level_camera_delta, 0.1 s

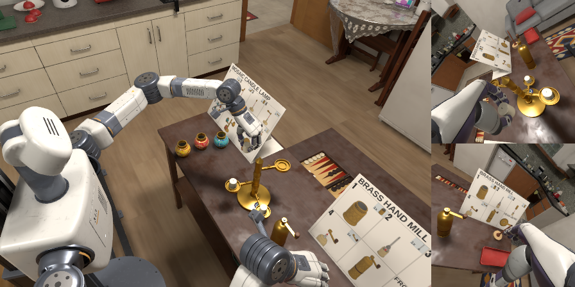R 189 733 258, 0 100 0, 98 0 21, 96, tips 15 -12 123, 21 106 124, 4 106 125, -13 107 122, -28 104 102. L 117 800 755, -1 100 1, -79 -1 61, 20, tips 16 -29 124, 24 -64 126, 6 -63 125, -10 -43 56, -22 -42 51. Base. Camera 1044, 0 72 69, 100 0 0

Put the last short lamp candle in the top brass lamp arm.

R500500500500500500500 L554490480501487500485t503478492i498512496m500509496r500500500l500500500 B500500500
